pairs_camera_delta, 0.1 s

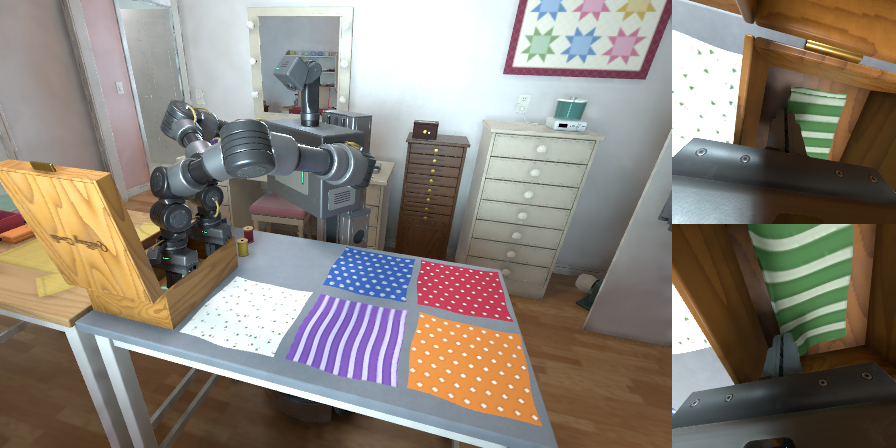R -369 110 1007, -4 91 41, -96 -14 23, 2. L -415 180 858, -8 96 26, -96 -14 23, 2. Base. Camera 590, 3 -91 -42

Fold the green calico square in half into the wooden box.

R: position x=+5 y=+6 z=+1 grip=-2 | L: position x=+5 y=+5 z=+1 grip=-2 | base forward=+0 left=+0 turn_left=+0.0
